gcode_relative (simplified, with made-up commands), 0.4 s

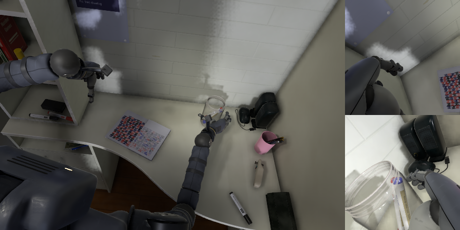R 694 -430 79, 91 19 -37, 20 -98 0, 96, tips 15 -23 117, 21 118 117, 4 119 118, -13 117 116, -29 114 95. L 534 68 350, 0 0 -100, -100 0 0, 96, tips 15 12 123, 23 -106 124, 6 -106 125, -10 -40 67, -21 -39 59. Camera -19 -201 957, 61 -2 -79, 8 -99 9

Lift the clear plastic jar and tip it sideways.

T1 G91 G1 X5.5 Y1.1 Z0.1
T1 M100 (thumb) 0.0 -2.0 -0.4
T1 M100 (index) 0.9 0.9 -0.4
T1 M100 (middle) 0.0 -1.1 1.1
